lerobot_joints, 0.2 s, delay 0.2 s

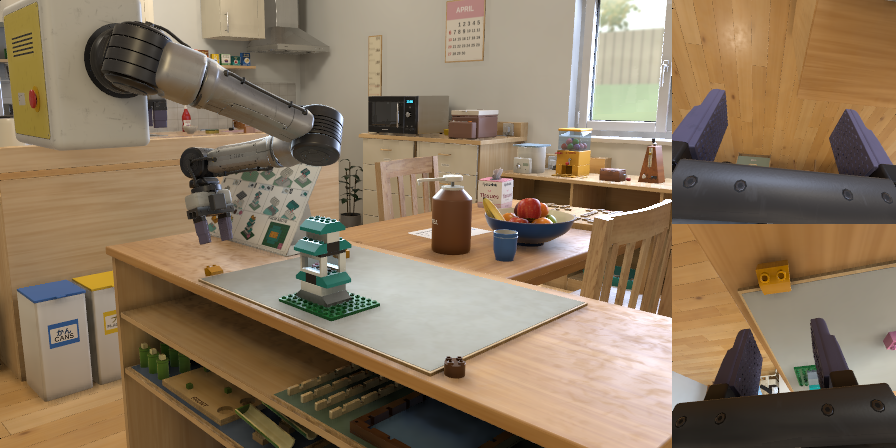R joints 69 12 -111 121 -114 96 22, 273 -34 95, 1 -29 -96, 100 6 -1, 46. L joints -28 86 36 113 90 -98 21, 372 525 334, 0 0 -100, 0 -100 0, 94. Torso joints 578. Base. Camera -397 -1330 413, 61 77 -20, 78 -62 -1
{"right_j1.pos": 68.9, "right_j2.pos": 11.8, "right_j3.pos": -111.0, "right_j4.pos": 120.5, "right_j5.pos": -114.3, "right_j6.pos": 96.0, "right_j7.pos": 21.6, "right_grip.pos": 49, "left_j1.pos": -28.4, "left_j2.pos": 86.5, "left_j3.pos": 36.1, "left_j4.pos": 112.5, "left_j5.pos": 90.0, "left_j6.pos": -98.3, "left_j7.pos": 20.6, "left_grip.pos": 100, "t1.pos": 577.8, "forward.pos": 0.0, "left.pos": 0.0, "turn_left.pos": 0.0}

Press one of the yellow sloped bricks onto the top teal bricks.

{"right_j1.pos": 65.0, "right_j2.pos": 9.2, "right_j3.pos": -113.0, "right_j4.pos": 114.5, "right_j5.pos": -117.4, "right_j6.pos": 94.0, "right_j7.pos": 23.1, "right_grip.pos": 49, "left_j1.pos": -28.4, "left_j2.pos": 86.4, "left_j3.pos": 36.2, "left_j4.pos": 112.5, "left_j5.pos": 90.0, "left_j6.pos": -98.3, "left_j7.pos": 20.6, "left_grip.pos": 100, "t1.pos": 577.8, "forward.pos": 0.0, "left.pos": -0.1, "turn_left.pos": 0.0}
